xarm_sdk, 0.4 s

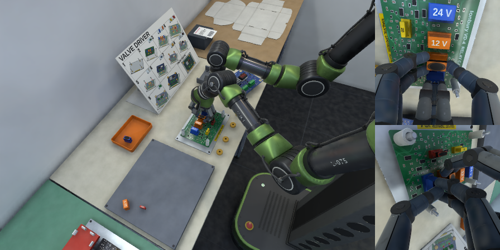R 525 -54 36, 0 65 -76, 0 76 65, 0, tips 0 1 141, 12 5 146, -12 5 146. L 526 -12 29, 0 0 -100, 100 -1 0, 23, tips 0 20 145, 12 -20 146, -12 -20 146. Base. Camera 283 507 766, 30 -50 -81, -88 -46 -5
right.set_servo_cartesian([524.8, -54.0, 36.0, 139.5, 0.2, 179.8])
right.set_gripper_position(0)
right.move_thumb(0.0, 1.1, 141.4)
right.move_index(11.5, 4.7, 145.7)
right.move_middle(-11.5, 4.8, 145.8)
left.set_servo_cartesian([526.3, -12.1, 29.1, 179.9, -0.2, 89.6])
left.set_gripper_position(153)
left.move_thumb(0.0, 19.7, 145.3)
left.move_index(11.5, -20.3, 146.5)
left.move_middle(-11.5, -19.9, 146.2)
base.move(0.0, 0.0, 0.0)

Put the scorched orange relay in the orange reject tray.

right.set_servo_cartesian([524.7, -51.7, 28.7, 139.9, 0.0, 179.7])
right.move_thumb(0.0, -0.8, 142.9)
right.move_index(11.5, 0.7, 144.6)
right.move_middle(-11.5, 1.4, 144.8)
left.set_servo_cartesian([527.1, -11.8, 52.5, 180.0, -0.2, 89.5])
left.set_gripper_position(49)
left.move_thumb(0.0, 6.8, 140.3)
left.move_index(11.5, -10.2, 143.4)
left.move_middle(-11.5, -11.5, 143.6)
base.move(-0.1, 0.2, 0.0)
